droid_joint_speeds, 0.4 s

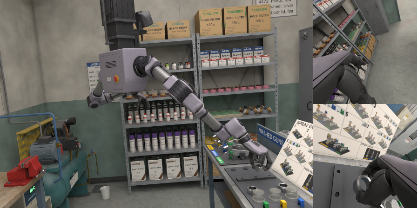R joints -41 62 74 17 -34 101, 213 -772 92, 0 -1 -100, 28 -96 1, 38, tips 15 20 124, 23 73 125, 5 72 125, -12 41 57, -27 39 53. L joints -15 48 137 28 -76 34, 401 362 283, 0 0 -100, -100 0 0, 96, tips 15 12 123, 26 -105 124, 5 -106 125, -16 -106 122, -40 -102 103. Torso joints 654. Base. Camera -892 -1358 583, 64 76 -13, 76 -65 -8

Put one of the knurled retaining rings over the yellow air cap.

[-0.15, 0.19, 0.56, -0.22, -0.05, -0.08, 0.76, 0.000, 0.000, 0.000, 0.000, 0.000, 0.000, 0.000, 0.000, 0.000, 0.000, 0.003, -0.002, 0.000, 0.002, -0.003, 0.00, 0.00, 0.00, 0.00, 0.00, 0.00, 0.00, 0.000, 0.000, 0.000, 0.000, 0.000, 0.000, 0.000, 0.000, 0.000, 0.000, 0.000, 0.000, 0.000, 0.000, 0.000, 0.000, 0.000, 0.000, 0.000]
